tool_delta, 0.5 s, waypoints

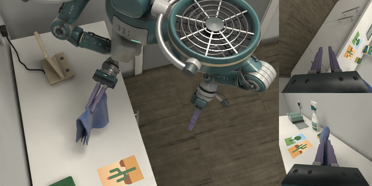R -153 1245 653, -43 34 -84, -89 0 46, 9. L 230 1371 645, -26 84 -48, -40 -54 -74, 20. Camera 1439, 2 87 50, 100 -2 0

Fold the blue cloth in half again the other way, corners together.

R500500500500500500495
